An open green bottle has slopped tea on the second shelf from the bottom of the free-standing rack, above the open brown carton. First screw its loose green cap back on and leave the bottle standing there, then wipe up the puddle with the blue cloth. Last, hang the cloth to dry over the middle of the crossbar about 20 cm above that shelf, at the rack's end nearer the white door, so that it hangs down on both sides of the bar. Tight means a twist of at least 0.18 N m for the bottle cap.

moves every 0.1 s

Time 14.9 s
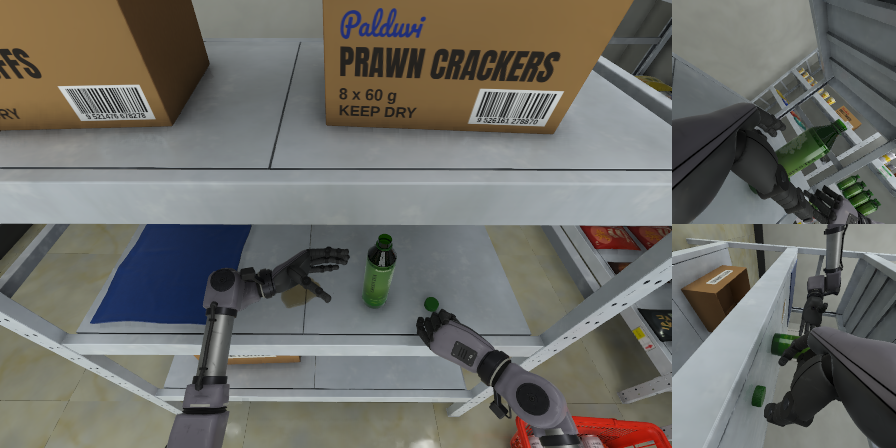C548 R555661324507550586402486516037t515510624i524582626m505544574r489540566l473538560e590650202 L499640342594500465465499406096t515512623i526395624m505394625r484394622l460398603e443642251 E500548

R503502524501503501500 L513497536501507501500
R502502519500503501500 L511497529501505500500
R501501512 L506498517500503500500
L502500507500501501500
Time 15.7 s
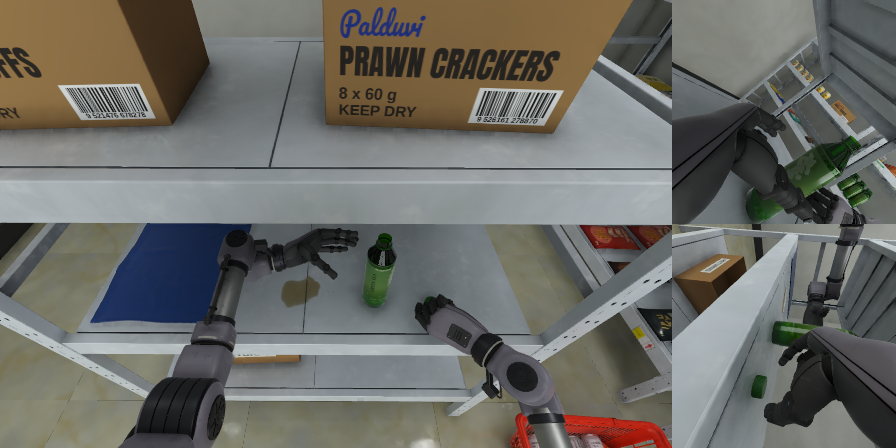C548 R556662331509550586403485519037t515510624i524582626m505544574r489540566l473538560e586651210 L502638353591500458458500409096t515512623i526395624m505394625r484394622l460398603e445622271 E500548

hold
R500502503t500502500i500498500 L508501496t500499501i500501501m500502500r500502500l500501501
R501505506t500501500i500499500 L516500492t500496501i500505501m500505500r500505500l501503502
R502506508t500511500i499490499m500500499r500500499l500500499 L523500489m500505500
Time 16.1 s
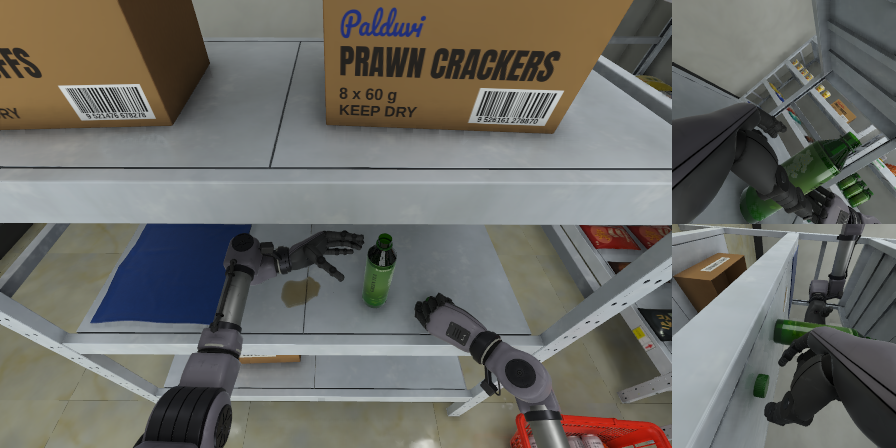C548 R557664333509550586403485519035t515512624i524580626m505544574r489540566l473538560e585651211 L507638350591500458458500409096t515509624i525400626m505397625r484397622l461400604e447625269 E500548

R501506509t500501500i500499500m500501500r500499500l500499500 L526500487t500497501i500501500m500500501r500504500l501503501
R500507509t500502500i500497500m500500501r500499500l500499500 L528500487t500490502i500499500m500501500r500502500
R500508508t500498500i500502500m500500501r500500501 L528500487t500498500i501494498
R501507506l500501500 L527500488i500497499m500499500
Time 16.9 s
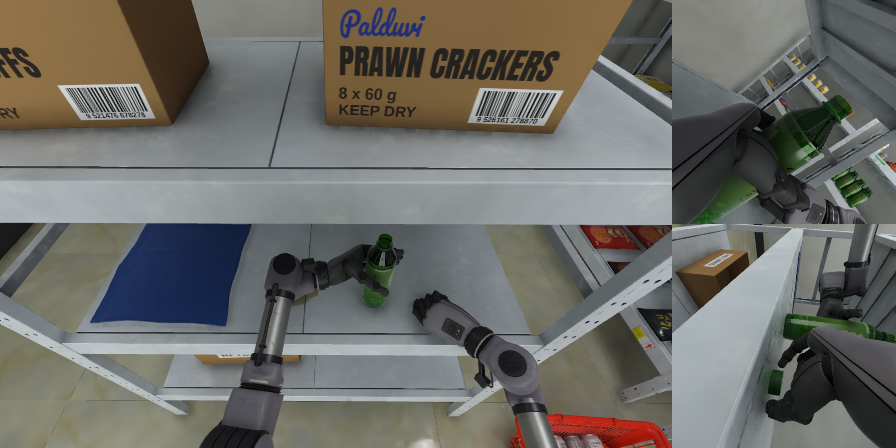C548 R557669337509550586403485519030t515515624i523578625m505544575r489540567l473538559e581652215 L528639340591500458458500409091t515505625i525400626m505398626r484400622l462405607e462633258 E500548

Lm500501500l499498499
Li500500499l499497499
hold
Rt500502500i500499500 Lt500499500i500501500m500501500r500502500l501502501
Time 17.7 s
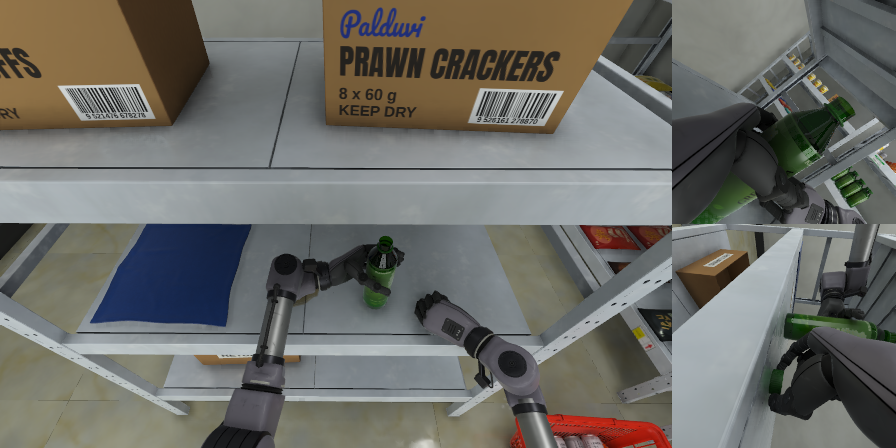C548 R557669337509550586403485519017t515524624i522569625m505544575r489540567l473538559e581652215 L528638340591500458458500409081t515502625i525407625m505405626r485406622l463409608e463633258 E500548

Rt501516496i499485496m500500497r500500497l500500498 Lt500497500i500505500m500505500r500505500
Rt503529490i498472489 Lt500497500i500505500m500505500r500505500
Rt504536485i497466484m500500497r500500497l500500497 Lt500497500i500505500m500505500r500505500
Rm500500497r500500497 Li500505500m500505500r500505500
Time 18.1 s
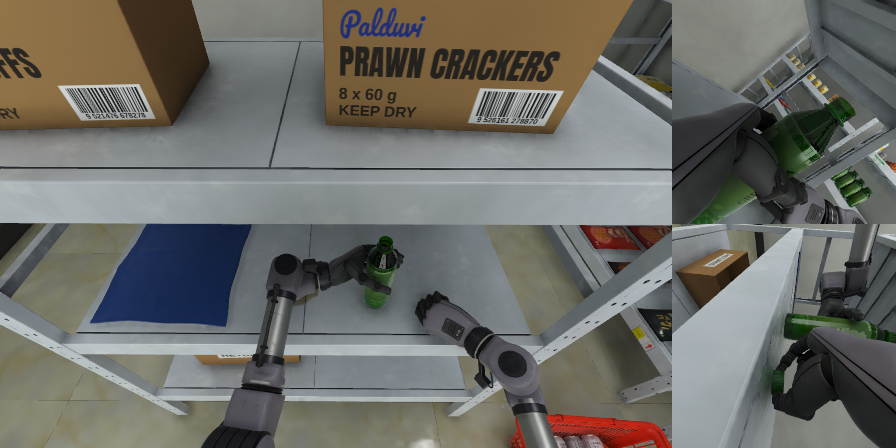C548 R557669337509550586403485519012t511527623i522566624m505544571r489540563l473538557e581652215 L528638340591500458458500409070t515498625i524414625m505412626r486413622l463409608e463633258 E500548

Rt508536485i497467484m500500497r500500497l500500498 Lt500497500i500505500m500505500r500505500
Rt510535486m500500497r500500497l500500498 Li500505500m500505500r500505500
Rt511532488i497470486m500500497r500500497l500500498 Lt499498500i500505500m500505500r500505500
Rt511527491i498474490m500500497l500501498 Lt499497500i500505500m500505500r500505500
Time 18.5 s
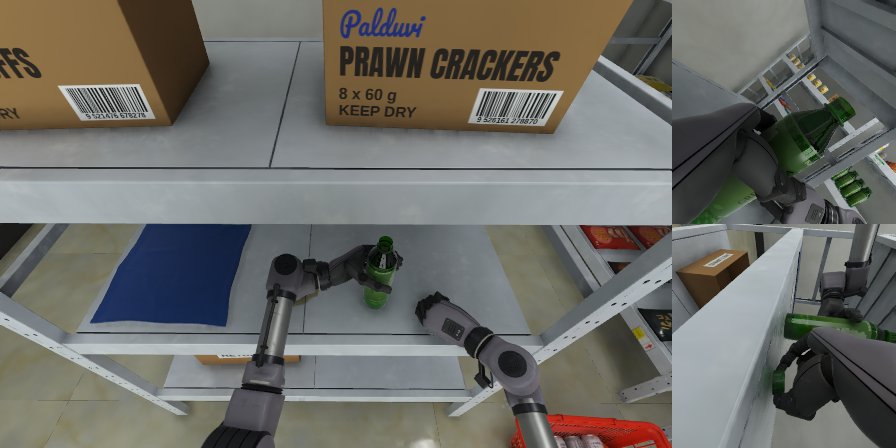C548 R557669337509550586403485519012t511527623i522566624m505544567r489540559l473538554e581652215 L528638340591500458458500409061t515495625i523420625m505418626r486419622l463409608e463633258 E500548

Rt510522493i498479492m500500497r500501497l500501498 Li500505500m500505500r500505500
Rt508519495i498482494m500500497l500501498 Li500505500m500505500r500505500
Rt505515496i498485495l500501498 Lt500497500i500505500m500505500r500505500
Rt504514496i499487496m500501498r500502499 Li500505500m500506500r500505500
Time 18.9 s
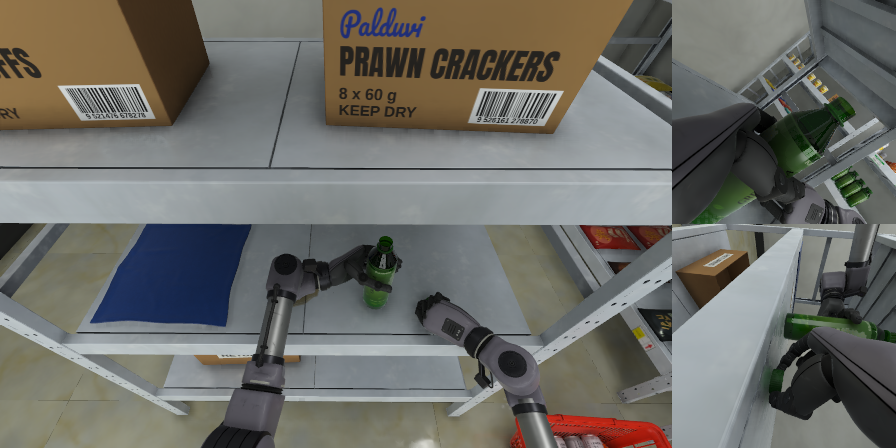C548 R557669337509550586403485519014t516525624i522566625m505544564r488541557l472540552e581652215 L528638340591500458458500409052t515492625i523426625m505424626r487425622l463409608e463633258 E500548

Rt503516496i499486496l500501499 Li500505500m500506500r500505500
Rt503523493i498479492 Lt500497500i500505500m500506500r500505500
Rt504530489i498472488 Lt500496500i500505500m500506500r500505500
Li500499500m500506500r500505500
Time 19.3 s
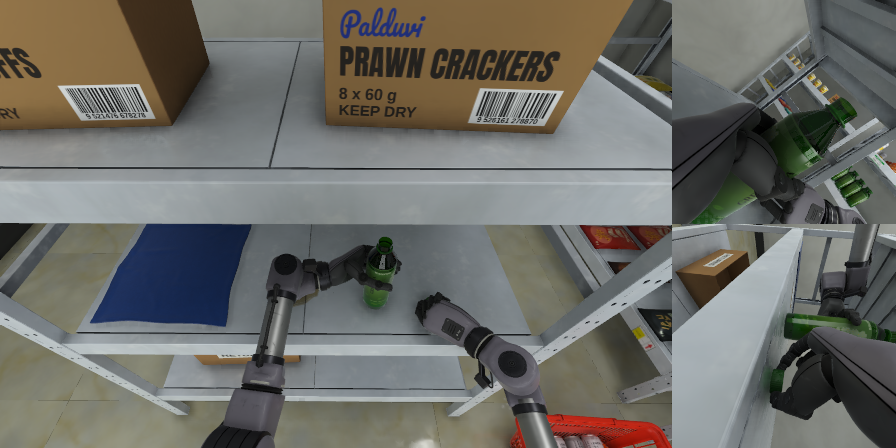C548 R557669337509550586403485519014t514526624i522566625m505545563r488543556l472540551e581652215 L528638340591500458458500409043t515489625i522431626m505432626r487431622l463409608e463633258 E500548

Rt505531489i497471488 Lt500502500m500506500r500505500
Li500499500m500506500r500499500
Rt506529490i498472489 Lm500506500
Rt507525492i498476491 Lm500506500
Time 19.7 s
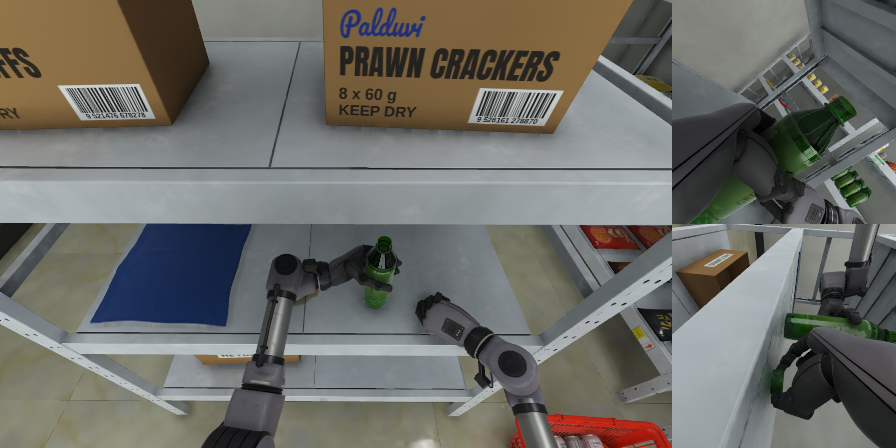C548 R557669337509550586403485519014t513527624i522566625m505545563r488543556l472540551e581652215 L528638340591500458458500409042t515491625i523430626m505439626r487431622l463409608e463633258 E500548

Rt506520494i498480493 Lt500498500i500501500m500501500r500501500l500501500
Rt506516496i499484495 Lt501483498i499508498m500504498r500502499
Rt504513497i499487496 Lt502468494i499515496m500507496r500504499l500501500
R500499500t503512498i499489497 Lt503461489i498519494m500511494r500505499l500501500
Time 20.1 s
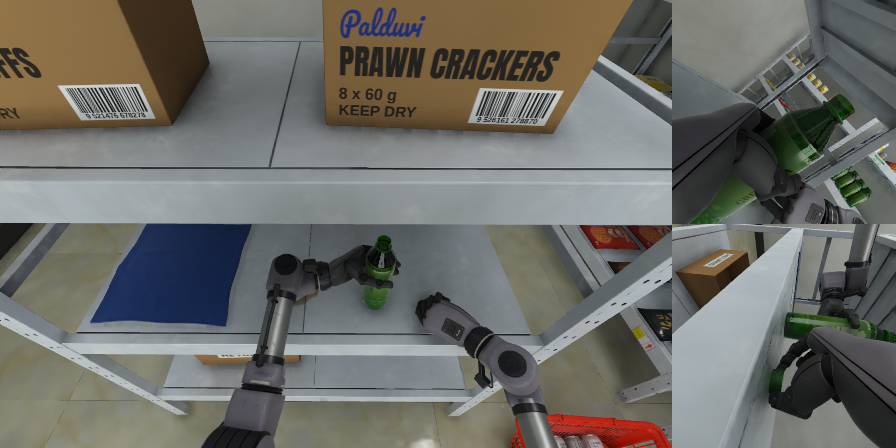C548 R557669337509550586403485519015t516525624i522566625m505545563r488543556l472540551e581652215 L528639340591500458458500409028t516481623i522434624m505441625r487433621l463412609e463633258 E500548

R500491500501498500500t502513497i499488497 Lt502467491m500512494r500505499l500503501
R500481500501495500500t503517495i499485495 Lt502468491i498519494m500515494r500505499l499503501
R500468500500491500500t502517495 Ll499502500
R498459501499486500500t502516496 Lr500505499l499501500
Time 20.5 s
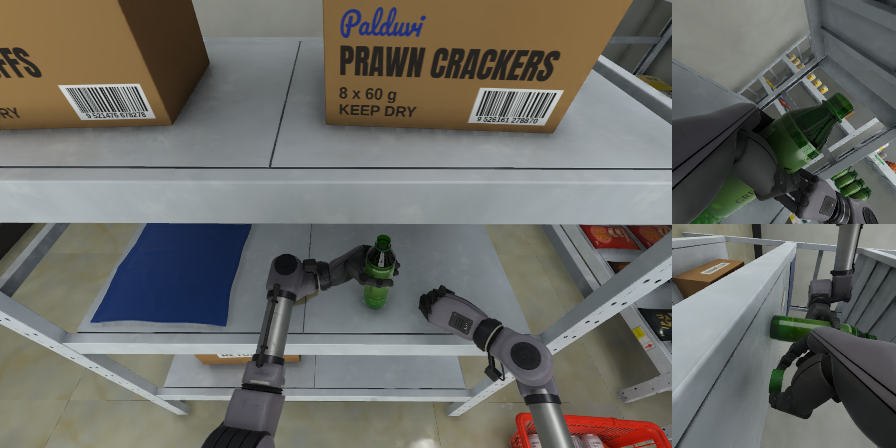C548 R556658337500550587401485508015t515526624i522566625m505545563r488543556l472540551e585650217 L528639340591500458458500409024t516479623i522436624m505443625r488435621l464414610e463633258 E500548

R494451503500480500500t503519495i499482494 Lm500513494l499501500
R489447504500476500500t503522494i498480493 Ll499501500
R486445504500473500500 Lt501468491r500504499l498500500
R485446505500472500500t504521494 Lr500505499l498500500
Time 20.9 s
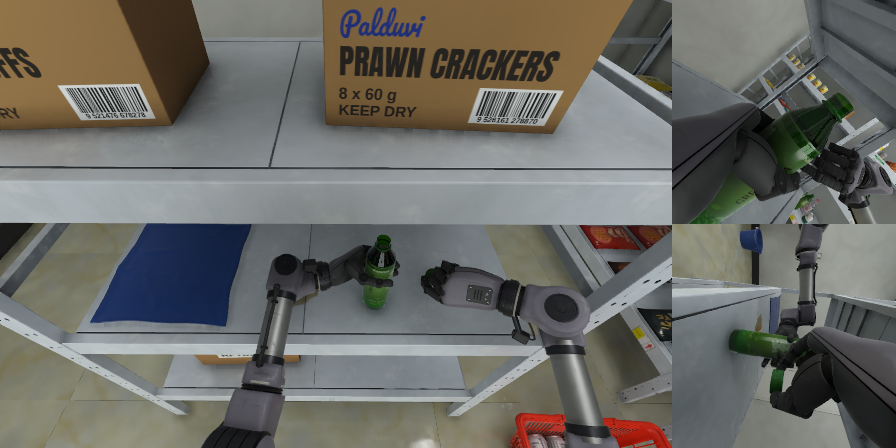C548 R551636338470550581405486473014t514526624i522566625m505545563r488543556l472540551e590642233 L528639340591500458458500409025t516479623i522437623m505444625r488436621l464414610e463633258 E500548

R485445505500472500500t504520494i498481493 Ll498500500
R484444506499472500500t505518495i499482494 Li499517495l498501500
R481449506499473500500i498483494 Ll498501500
R477455507500476501500t504517495 Ll498501500
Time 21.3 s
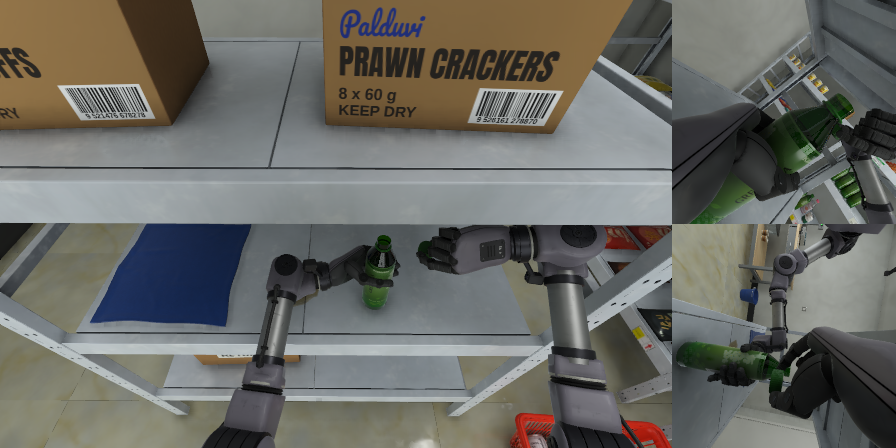C548 R542614340440550563423485438014t516526624i522566625m505545563r488543556l472540551e585629257 L528639340591500458458500409025t515479623i522436624m505443625r488436621l464414610e463634257 E500548

R472470506500482500500
R470484506499487500500t503518495
R471494505499491500500t503520494i499482494
R474498504500494500500t503522493i498481493
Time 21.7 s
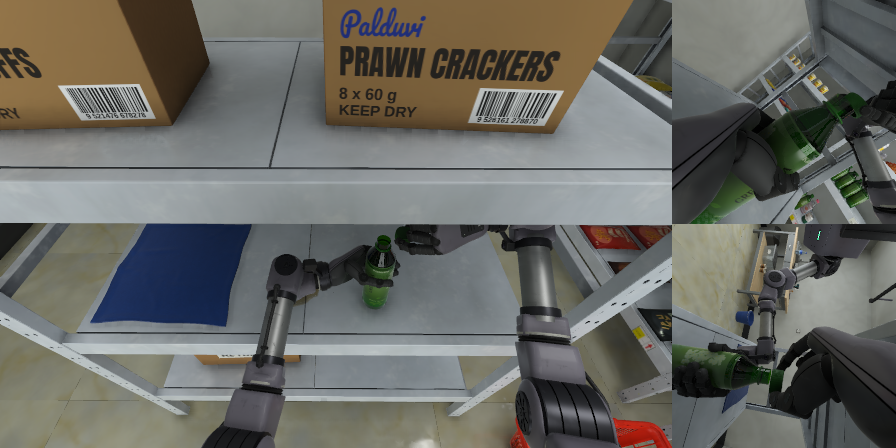C548 R529607342429550550436485425014t515526624i522566625m505545563r488543556l472540551e574619269 L528639340591500458458500409025t515479623i522436624m505443625r488436621l464414610e463634258 E500548

R476500504500495500500
R480500504500496500500t504521494
R489499502
R497500501
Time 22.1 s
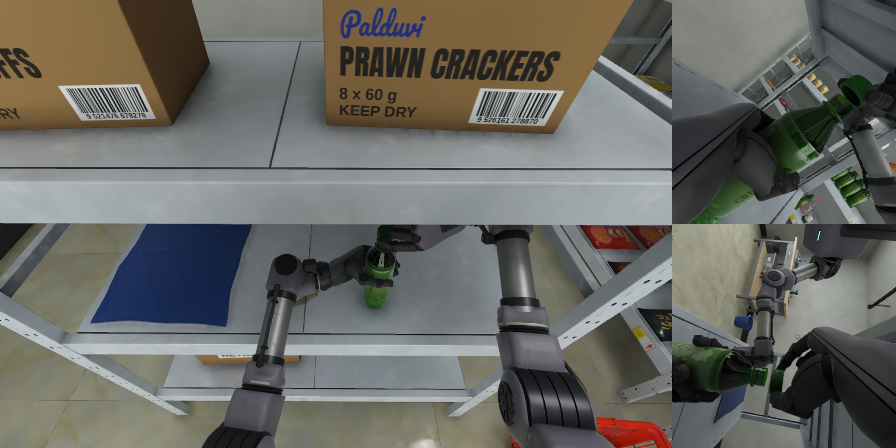C548 R523607343427550547439485422014t514526624i522566625m505545563r488543556l472540551e568617272 L528638340591500458458500409025t515479623i522436624m505443625r488436621l464414610e463633258 E500548

Lr500506498l500501500
R500500500
Rt504519495i498482494
R499502498499500499500
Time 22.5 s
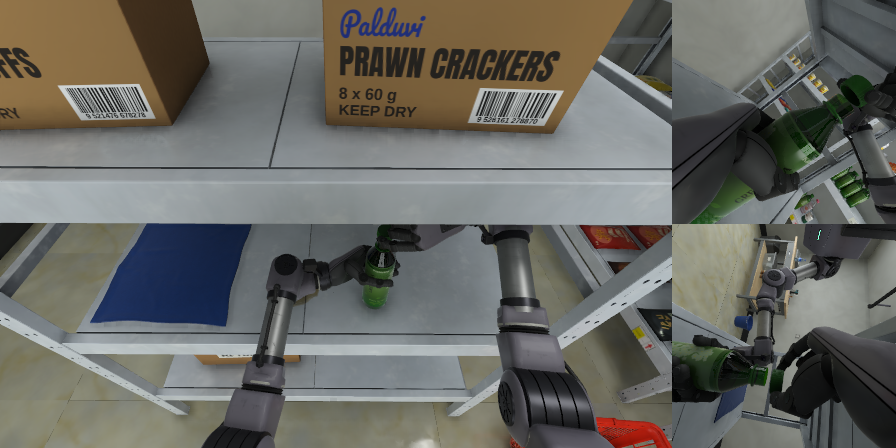C548 R523607343427550547439485422014t515526624i522566625m505545563r488543556l472540551e568617272 L528638340591500458458500409025t515479623i522436624m505443625r488436621l464415610e463633258 E500548

R499505497499500498500
R498506497499500498500
R499505499
R500505500
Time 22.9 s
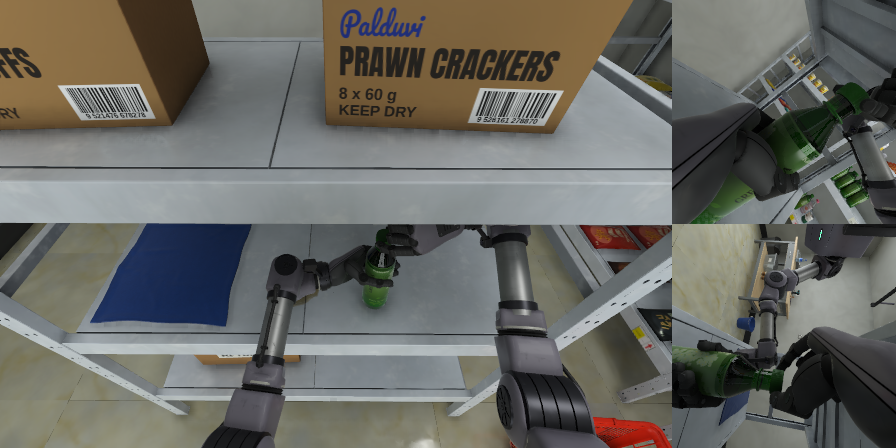C548 R522610342428552547439485422014t515526624i522566625m505545563r488543556l472540551e568618271 L528638340591500458458500409025t515479623i522436624m505443625r488436621l464415610e463633258 E500548

R500506500
R500506500
R500505500
R500503500
